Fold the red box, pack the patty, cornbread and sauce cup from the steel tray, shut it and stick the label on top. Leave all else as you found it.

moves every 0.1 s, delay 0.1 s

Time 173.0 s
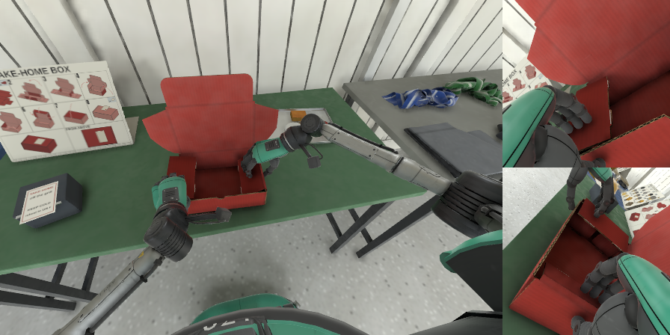C551 R510629347489599505401490489036t515525624i520575625m504576625r488573622l472574609e595574292 L455623324481590538526542413047t515485625i521422625m504422625r487421622l472420609e413602221 E489546

R497524502508498493500t501510498i500495499
R499518501507499497500t501512497i500495499m500497499r500498499l500498500
R501511501506500500500t501513497i500495499m500497499 Lt501498499
R501506501505500501500t502513497
R501503501504500501500t502512498i500496500
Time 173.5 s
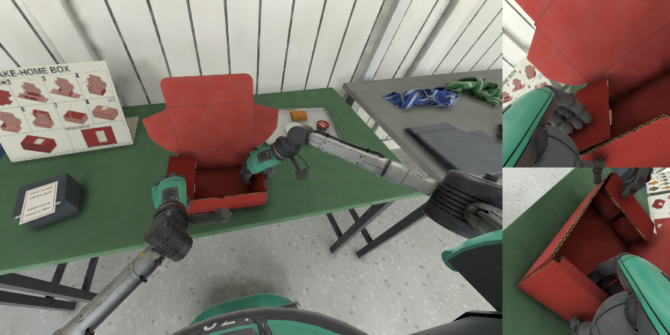C551 R511637348498599517401500486029t515528623i521570625m504573624r488570621l472572609e595576290 L455623324481590538526542413048t515485624i521422625m504422625r487421622l472420609e413602221 E489546

R501502501503500501500t501512497i500496499m500498500
R501502501503500501500t501513497i499495499r500499500l500499500
R501502501t501513497i499494499m500497500l500498500 Lt501498500
R501501501502500501500t502513497i500493499m500497500
R501501501503500501500t502513496i500493498m500497499r500499500l500498500 Lt501498501
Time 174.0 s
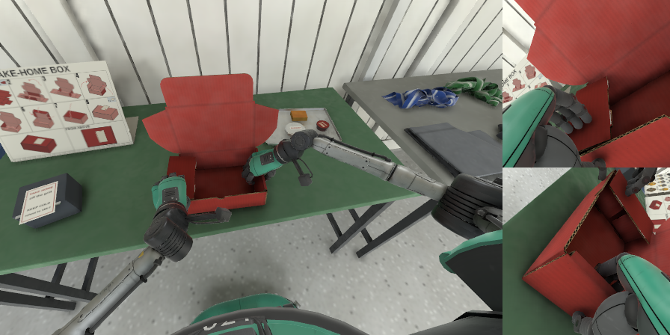C551 R512638348497598522401500486019t516534623i520567624m504570624r488569621l472570610e597575289 L455623324481590538526542413047t515485624i521422625m504422625r487421622l472420609e413602221 E489546

R500501501503500501500t502513495i500492498m500497499l500498500
R500501501502500502500t501514495i500492498m500497499r500499500l500497500 Lm501508499
R499500500501500503500m500497500r500499500
R499500500501500503500t501514495i500494499r500498500
R498500500501500503500t502514495m500497500l501499500
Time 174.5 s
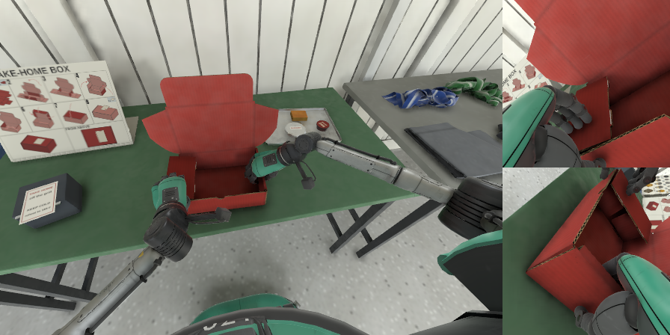C551 R514638349495596526401498486009t516540621i521561623m504566623r488568621l472567610e599575287 L455623323481591538526542413047t515485625i521422625m504422625r487421622l472420609e413602221 E489546

Rt502516494i499493498r500498500l501498500
Rt502517493i499492497m500497499r500498500 Lm500508500
Rt502518493i500491497m500497499l500498500
R497499500500500500500t503519492i500490497r500498500
Rt503520491i500489496m500497499r500498500l500498500
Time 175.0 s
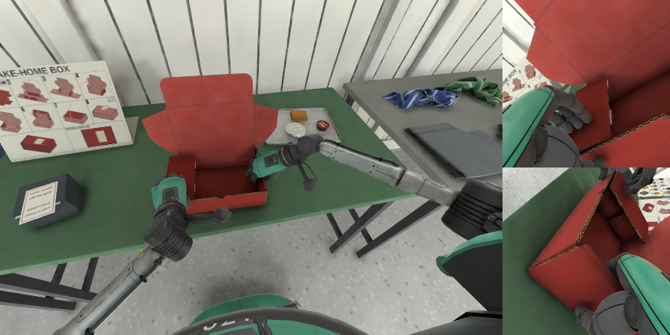C551 R514638349493596527401497486005t516542622i521560624m504562623r488565621l473564610e600575286 L455623323481591538526542413047t515484625i521422625m504421625r487421622l472420609e413602221 E489546

Rt503521490i499487495m500496499r500498500 Lt500499499
R497500500504500501500t503519492i499488496m500497500r500498500
R496501499510500502500t503517493i500489497
R497501498515501503500t503516494i500490497m500498500 Lm501509501
R497502497517501503500t503515494i500491497r500498500
